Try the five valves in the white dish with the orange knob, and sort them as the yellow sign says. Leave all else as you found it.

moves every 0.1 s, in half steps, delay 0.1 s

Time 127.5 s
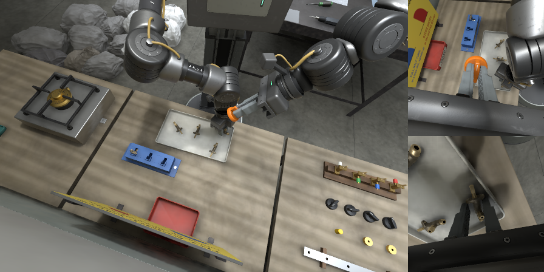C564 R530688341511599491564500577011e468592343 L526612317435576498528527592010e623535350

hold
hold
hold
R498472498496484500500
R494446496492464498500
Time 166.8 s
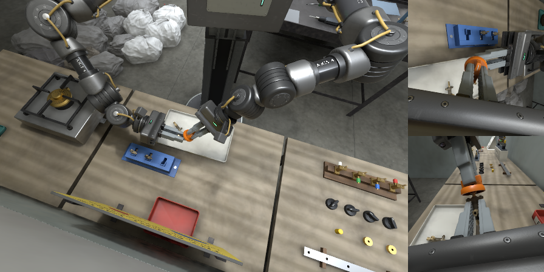C564 R491652316595517474478479405010e399597377 L496645316433574494442453567010e600574336

L500500502432580498500
L498498502432580498500
L498498502432582498500
L500498502434578498500
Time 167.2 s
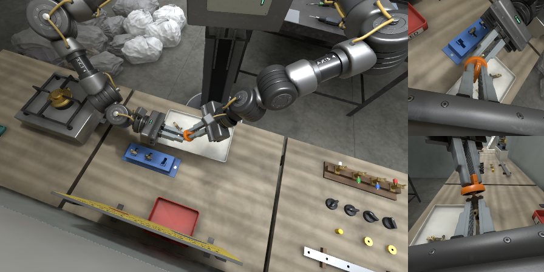C564 R490652316595517475478479405010e399597377 L496645317432573497491496599010e598569337

L500498502442568498500
L500498500452556498500
L500500500464544500500e486476506
L500500500474530500500
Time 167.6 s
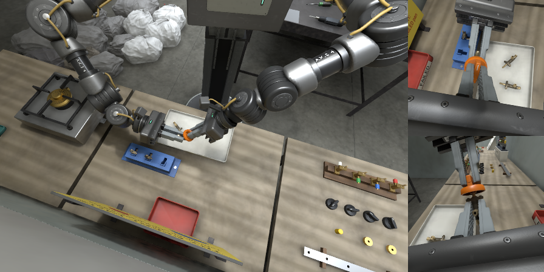C564 R490652316595517474478478405010e399597377 L496645317432573499531529591010e595564337

L500500502486516500500
R500498502504496500500 L500498502496506500500
R502500502504496500500 L500500502506496500500
L502498500510490500500
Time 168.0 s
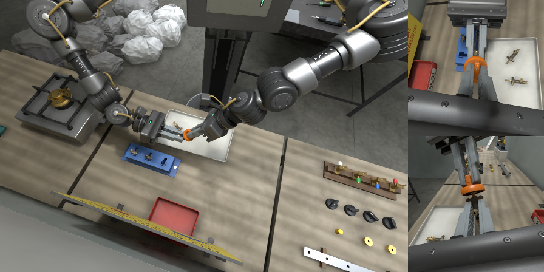C564 R490652316595517474478479405010e398597378 L496645317432573500534532588010e595563338

L508492500506492500500
L512484500502496500500
L516480500
L520476500
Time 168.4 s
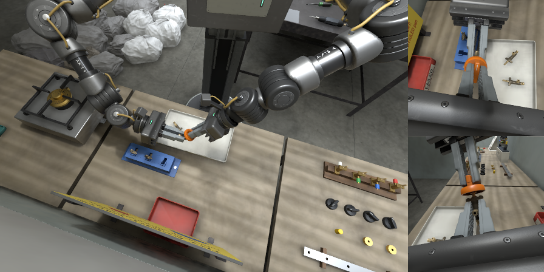C564 R492651316596516476479479404010e399597377 L497644317432574499531529591010e596562338

L524472500
L522472500
L522474502
L524472500
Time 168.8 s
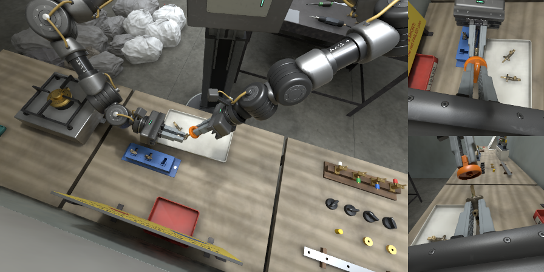C564 R490652316595517475479480404010e399597377 L501638317432573499531530590010e602558339

L526468502502500500500
L530464500
L534462502
R500500500498502500500 L534460500
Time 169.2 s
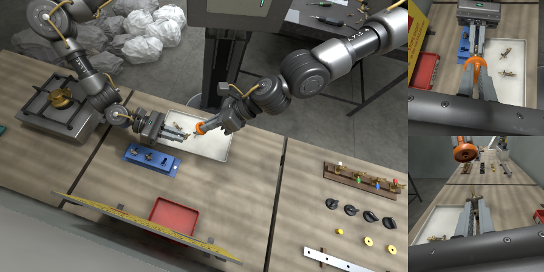C564 R490652316595517475479480404010e399597377 L507631317432573500531529591010e608552340

L528466502
L520474502
L510486502
L504496500
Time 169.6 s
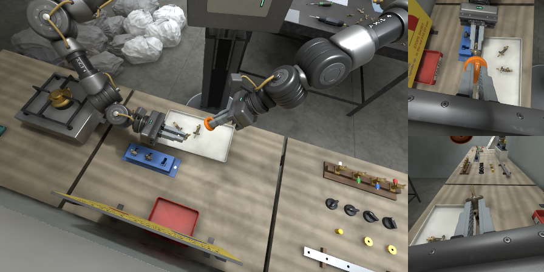C564 R490652316595517474478479405010e398597377 L512625317432573500531529591010e613549342

hold
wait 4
L500498502
hold
hold
